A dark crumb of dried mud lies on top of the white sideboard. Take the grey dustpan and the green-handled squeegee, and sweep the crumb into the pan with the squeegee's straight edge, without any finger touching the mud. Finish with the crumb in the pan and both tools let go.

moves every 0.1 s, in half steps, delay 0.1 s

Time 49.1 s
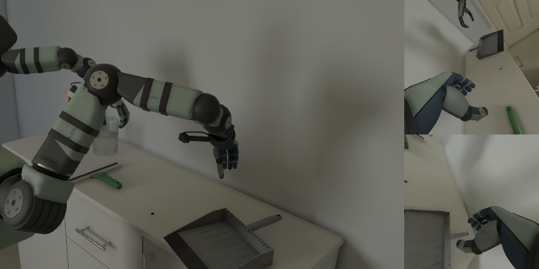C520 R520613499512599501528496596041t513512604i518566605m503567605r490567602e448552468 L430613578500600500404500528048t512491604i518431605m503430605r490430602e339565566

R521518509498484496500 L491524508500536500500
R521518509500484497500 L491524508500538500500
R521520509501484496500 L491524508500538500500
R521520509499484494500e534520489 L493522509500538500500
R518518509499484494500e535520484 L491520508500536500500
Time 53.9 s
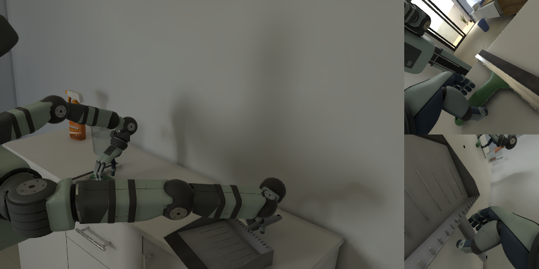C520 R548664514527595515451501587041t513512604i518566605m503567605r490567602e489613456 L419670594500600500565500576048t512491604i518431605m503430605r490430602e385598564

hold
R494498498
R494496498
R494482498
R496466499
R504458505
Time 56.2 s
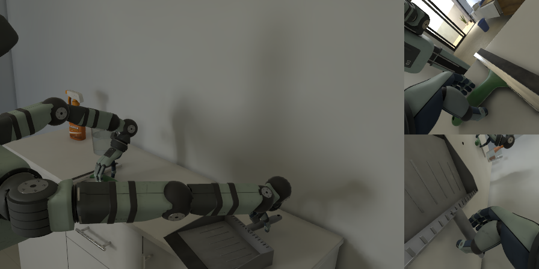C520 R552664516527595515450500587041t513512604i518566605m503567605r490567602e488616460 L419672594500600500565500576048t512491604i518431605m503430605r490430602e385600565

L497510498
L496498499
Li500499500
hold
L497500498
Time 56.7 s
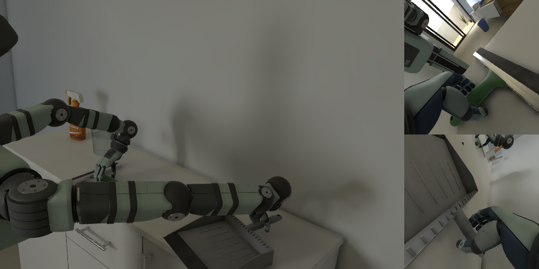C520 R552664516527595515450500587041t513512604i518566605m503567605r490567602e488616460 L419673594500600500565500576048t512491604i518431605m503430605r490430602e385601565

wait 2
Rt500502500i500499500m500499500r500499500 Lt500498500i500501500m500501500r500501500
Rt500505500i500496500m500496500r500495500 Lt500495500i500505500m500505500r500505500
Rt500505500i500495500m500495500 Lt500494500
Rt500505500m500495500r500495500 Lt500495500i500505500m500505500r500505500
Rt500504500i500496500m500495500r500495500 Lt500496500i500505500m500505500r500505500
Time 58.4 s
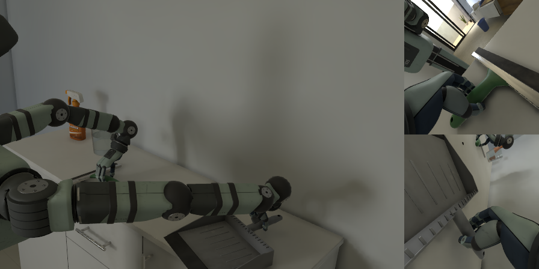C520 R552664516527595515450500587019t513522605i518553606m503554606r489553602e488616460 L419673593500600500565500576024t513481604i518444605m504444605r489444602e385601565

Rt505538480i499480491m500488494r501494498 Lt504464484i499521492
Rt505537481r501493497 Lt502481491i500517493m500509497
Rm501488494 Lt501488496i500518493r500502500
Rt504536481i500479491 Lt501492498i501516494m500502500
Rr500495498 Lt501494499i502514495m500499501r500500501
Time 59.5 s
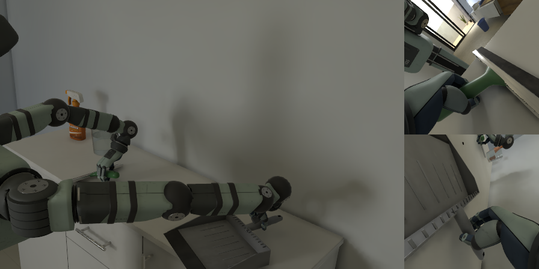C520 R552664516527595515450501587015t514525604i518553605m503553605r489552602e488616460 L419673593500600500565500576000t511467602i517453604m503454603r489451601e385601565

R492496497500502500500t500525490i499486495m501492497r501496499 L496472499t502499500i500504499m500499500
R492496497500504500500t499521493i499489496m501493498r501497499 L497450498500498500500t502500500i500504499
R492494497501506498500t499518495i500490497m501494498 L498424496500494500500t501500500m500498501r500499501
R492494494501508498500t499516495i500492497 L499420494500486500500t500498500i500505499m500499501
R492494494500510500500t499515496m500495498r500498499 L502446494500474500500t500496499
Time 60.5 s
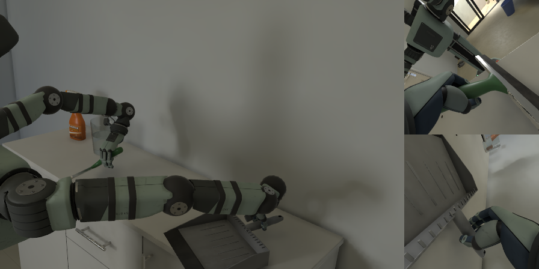C520 R551663514529595511463501593017t512523605i518553605m503553605r489553602e488611456 L422657592500600500535500594002t512469603i518454604m503455604r489451602e379591566

R491492493500514500500t500513497m500496499 L506496492500462500500t501495499
R491494495500514500500r500498500 L506498492500462500500
R491494495502514501500t501512497 L508498493500462500500
R489492494502514501500 L508498493500462500500
R489492494500514500500e488466521 L508498493501462498500
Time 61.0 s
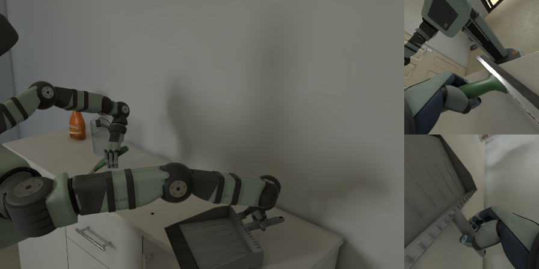C520 R551662513529595508475500597018t512523605i518553605m503553606r489554602e488604458 L425657590499600500501500600002t512469603i517454604m503455604r489452601e374588569

R491490493498514499500e485468526 L506498492501462498500
R491490493500514500500 L506498492500462500500
R491490493500514500500 L508496493500462500500
R491494493500514500500 L508498493500462500500
R489492494498514499500 L509498492500462500500
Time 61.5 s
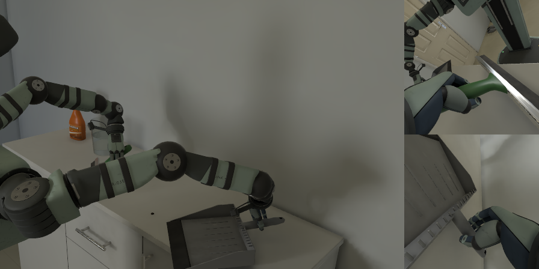C520 R550660511530595504487500599018t512523605i518553605m503553606r489554602e484593464 L427657589500600500466500594002t512469603i517454604m503455604r489452601e366585572

R491492495498514499500 L509498492498462499500
R491492495500514500500 L508496493500462497500
R491492493500514500500 L508498493501462498500
R489492494500514500500 L509498492500464500500
R489492494500514500500 L508498493500462500500
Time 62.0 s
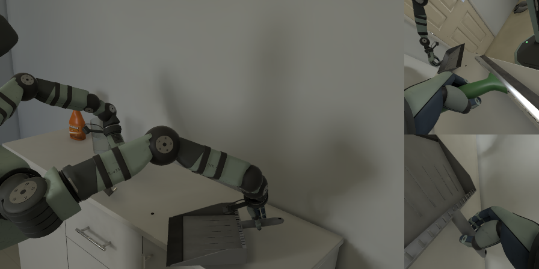C520 R548659510531595500499500600018t512523605i518553605m503553606r489554602e479586468 L430657587500600500436500577002t512469603i517454604m503455604r489452601e358583574

R488492496500514500500t502512497i499496499r501497499 L508496493500462500500
R489494494500514500500 L508498493500462500500
R489494494500514500500 L508498493500462500500
R489496494500514500500 L508498493500462500500
R488496496500514500500 L509496492501462498500
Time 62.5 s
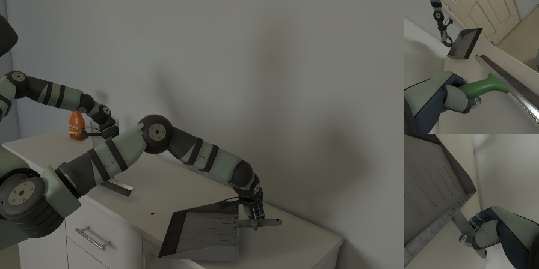C520 R546658508530595496512500599018t513523605i517553605m503553606r490553602e475580472 L433657586500600500414500550002t512469603i517454604m503455604r489452601e351582576

R486498495500514500500 L509498492500462500500
R486498495500514500500 L508498493500462500500
R488498493500514500500 L508498493500462500500
R488496493500514500500 L508498493500462500500
R488498493500514500500 L509498492500464500500
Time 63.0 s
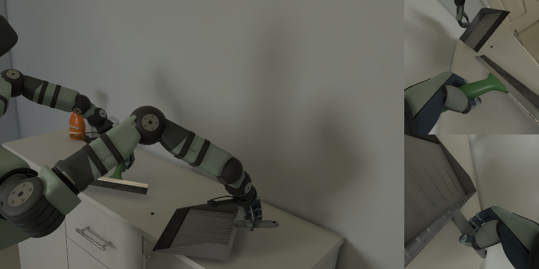C520 R543658507530595492525500597018t513523605i517553605m503553606r490553602e470576475 L436657584500600500402500517002t512469603i517454604m503455604r489452601e348581576

R486500495500514500500 L508498493501464498500
R486502495500514500500 L508496493501462498500
R484502495498514499500 L508496493500462500500
R484504495498514499500 L509498492500462500500e521500496
R484506495500514500500 L509498492500462500500
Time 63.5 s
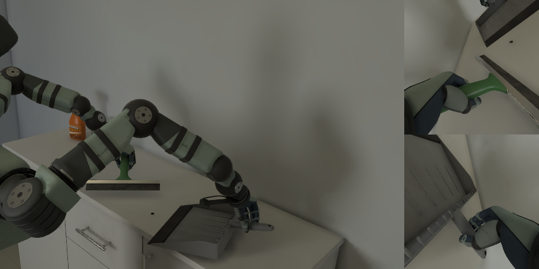C520 R540659506529595488536500593018t513523605i517553605m503553606r490553602e466573478 L439657583500600500401500483002t512469603i517454604m503455604r489452601e349579574

R485504496500514500500 L508500493500462500500
R485504496500514500500 L509498495500462500500
R485504496500512500500 L509498492500462500500
R485504496500512500500 L508496493500462500500
R484504498500512500500 L508498493500462500500
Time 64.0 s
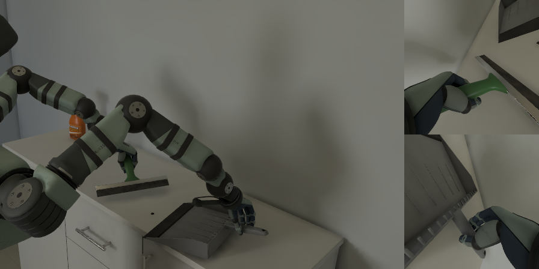C520 R537661504527595485547500588018t513523605i517553605m503553606r490553602e461572482 L441657581500600500413500451002t512469603i517454604m503455604r489452601e356577572

R484502501500510500500 L508498493500462500500
R487502500500510500500 L508498493500462500500
R487502500500510500500 L508498493500462500500
R487502497500510500500 L508498493500462500500
R487502497500510500500 L509502492500462500500
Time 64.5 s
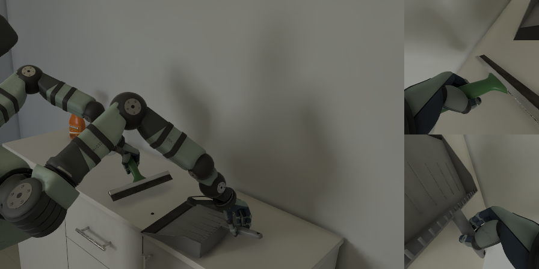C520 R533662505525595483555500583018t513523605i517553605m503553606r490553602e458571485 L444657580500600500435500424002t512469603i517454604m503455604r489452601e367575566

R488500499500508500500 L512510491501464498500
R489500501500506500500 L512516491501468498500
R492500501498506499500 L511520493500476500500
L506516495500486500500
R496498499500502500500
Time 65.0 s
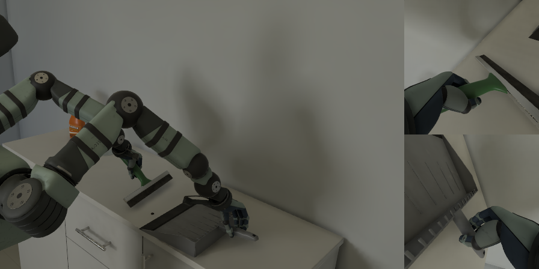C520 R531663505524595481560501580018t513523605i517553605m503553606r490553602e455571487 L447661578500600500458500409002t512469603i517454604m503455604r489452601e379578559

hold
hold
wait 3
R496494499
L497498500
hold
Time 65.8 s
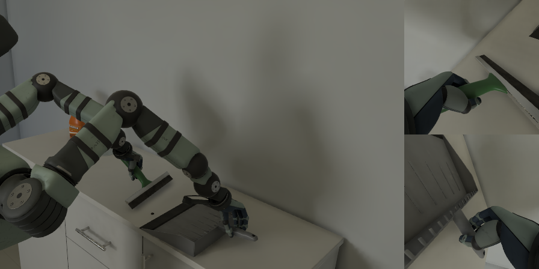C520 R531663504524595481561501579018t513523605i517553605m503553606r490553602e455571487 L448661578500600500459500409002t512469603i517454604m503455604r489452601e381578559

hold
hold
L498498499e501514508
Le499522514
Le498526519
L497500498498498499500
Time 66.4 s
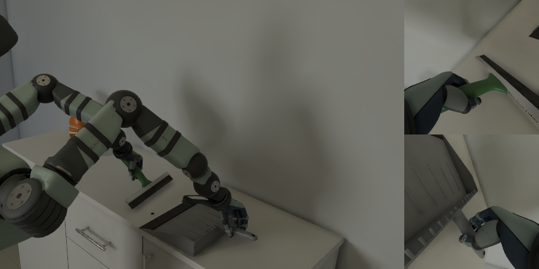C520 R531663504524595481561501579018t513523605i517553605m503553606r490553602e454571487 L448661578500600500459500409002t512469603i517454604m503455604r489452601e380580560

L493506489498492499500e509518505
L490512480500486500500e518518493
L492518474500484500500
Rt502512497r499498500 L498520473500486500500
L504518475500488500500
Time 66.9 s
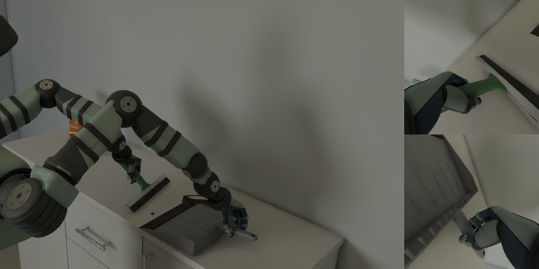C520 R531663504524595481561501579018t513523605i517553605m503553606r490553602e454571487 L447664575500600500467500406002t512469603i517454604m503455604r489452601e383585560

L511514476500492500500
L525506471
L538496464
R493498502 L553490455
R487498507 L561488451500500500500
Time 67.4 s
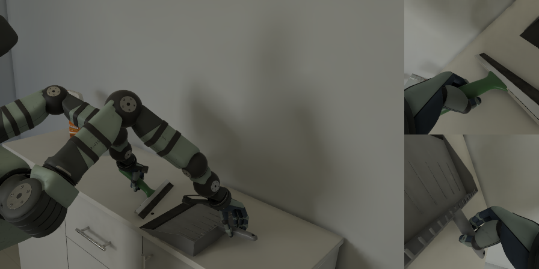C520 R531663504524595481561501579018t513523605i517553605m503553606r489553603e454571487 L452667568500600499473499404001t512469603i517454604m503455604r489452601e391587553

R474496518t501512497r501497499 L554488456
R463496525 L542488462501500498500
R457498530 L535490464505500496500t506493498i500501500
R466498524 L526492472508498496500
R478498516e490494503 L519492482t503495499
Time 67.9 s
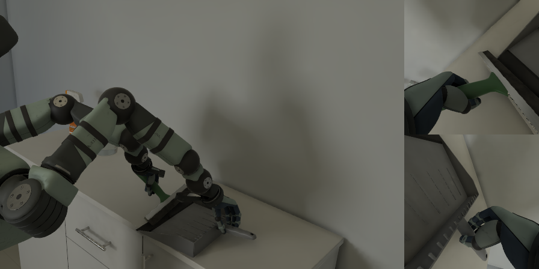C520 R525663509524595481561501580018t511523605i517553605m503553606r489554603e449570490 L466664557500600501473501404000t512469603i517456604m503455604r489452601e401590539

R485498509e501494496 L510494490t501496499i500504499
Re504496495 L502496497501500498500
hold
hold
hold
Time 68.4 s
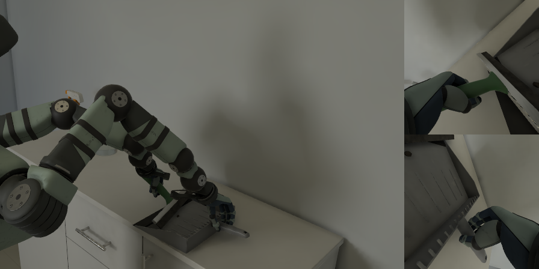C520 R522663511524595481561501579018t512523605i517553605m503553606r489553603e448568490 L469664554501600503473503404001t514468603i518454605m503455604r489452601e403591534

L488482506
L475470516e482468517
L453474534e465448531
L431488550497500500500e453442544
L417498562e442452561
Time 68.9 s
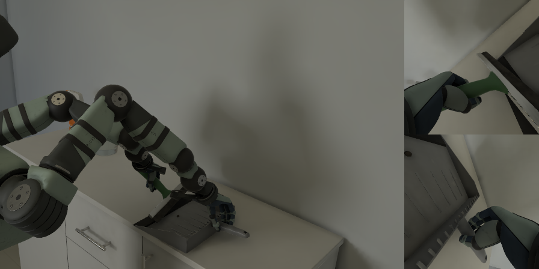C520 R522663511524595481561501579018t512523605i517553605m503553606r489553603e447568490 L465660558501600504473504404001t514468603i518455605m503455604r489452601e399585538

L411502565497500500500
L414510562497500500500
L424518555496500502500t499496499
L448534538
L471544521
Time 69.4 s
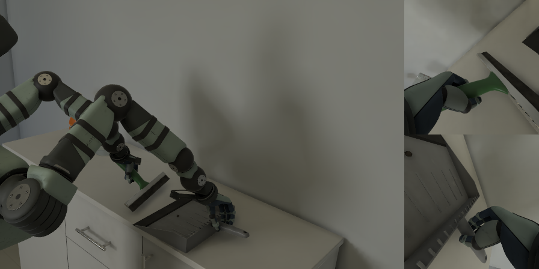C520 R522663511524595481561501579018t512523605i517553605m503553606r489553603e448568489 L444662574500600501473501404001t513468603i518455605m503455604r489452601e384576554

L488544506
L496536499
L498520499
hold
L498498499
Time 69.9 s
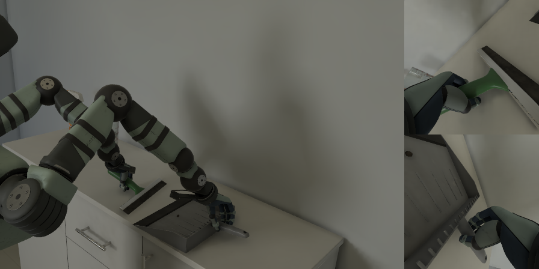C520 R522663511524595481561501579018t512523605i517553605m503553606r489553603e448568490 L440672576500600500473500404001t512468603i518455604m503455604r489452601e384581558

hold
hold
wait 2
L500498497
hold
hold
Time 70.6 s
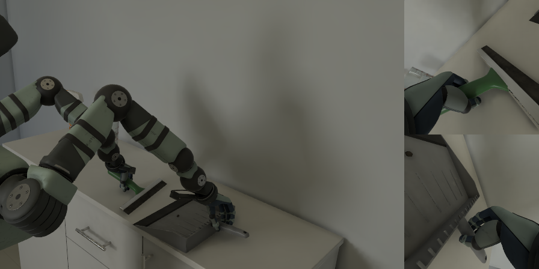C520 R522663511524595481561501579018t512523605i517553605m503553606r489553603e448568490 L440672576500600500473500404001t512468603i518455604m503455604r489452601e384581558

Lt502495499
hold
Rt501506499i500498500m500497499r500498499 Lt501498499i500502499
Rt500501500i500499500m500499500r500499500 Lt499500500i500501500
Rt500499500i500501500m500501500r500501500 Lt499501500i500499500m500499500r500499500
Rm500501500 Lt500501500
Rt500499500i500501500m500502500r500502500 Lt500501500i500499500m500498500r500498500
Ri500502500r500502500 Lt500501500i500499500m500498500r500498500
Rt500495500i500505500m500505500r500505500 Lt500505500i500494500m500494500r500495500
Rt500494499i500508500m500508499r500509500 Lt501512500i500487500m500489501r500491501
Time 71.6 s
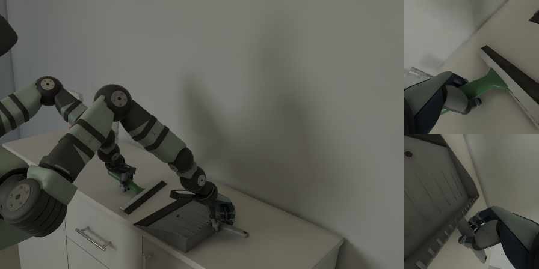C520 R522663511524595481561501579022t512520605i517555605m503556606r489555603e448568490 L440672576500600500473500404006t512471603i518453605m503453603r489450601e384581558

Rt500492499i500511500m500511499r500510500 Lt501517501i500482500m500486502r500490501
Ri500507500r500508499 Lt501519500i499480499m500486501r500489501
Rm500504500 Li500487500m500487500r500487500
Lt500505500i500495500m500491500r500488499
Rr500501500 Lt500500501i500501501r500494500
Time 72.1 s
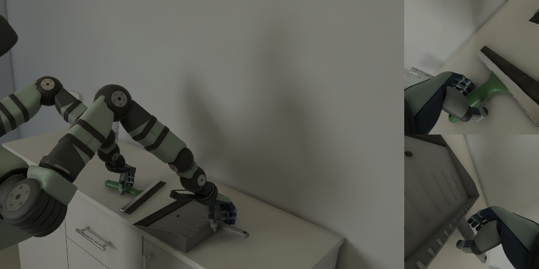C520 R522663511524595481561501579041t512512604i517566605m503567605r489566602e448568490 L440672576500600500473500404046t513492604i517430604m503435605r489435603e384581558

Lt500498501r500499500
R498490499 L497492500
R498476499 L498478499t500499500r500501500
R497456498 L495458496r500501500
R494440495 L492442494
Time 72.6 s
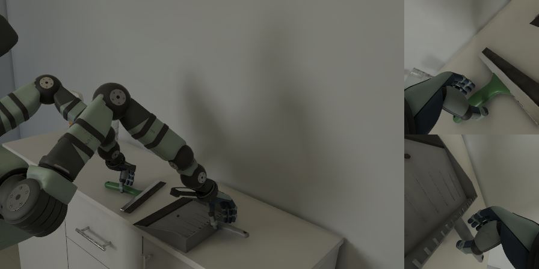C520 R522660511524595481561501579042t512512604i517566605m503567605r489567602e447567489 L440669576500600500473500404048t512491605i517431605m503430605r489429602e383580557

R489428491 L489428491e475464496
R485422486e473454466 L487420487e472458491
R483420482e473452456 L482422484e471446475
R480426480e471458460 L480428480e472446471
R482440481 L483440479e475456473
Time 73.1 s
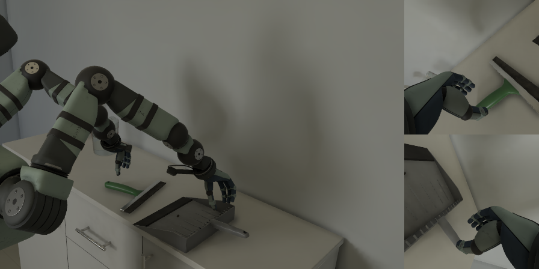C520 R519641508524595481561501579042t512512604i517566605m503567605r489567602e439556481 L437650573500600500473500404048t512491605i517431605m503430605r489430602e376568554

R485454486 L487454485e482464474
R492472494 L491474493e489476479
R497488498 L494488498e496488489
hold
hold
